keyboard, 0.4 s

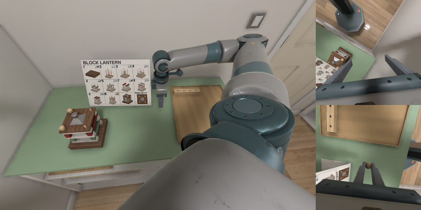R 16 554 468, 0 100 0, 4 0 -100, 22. L -566 244 67, 0 100 0, -70 0 -72, 128. Base. Head -46 50. Camera 1485, 0 77 64, 100 0 0

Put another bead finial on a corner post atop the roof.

R> a84 r16 s44 x21
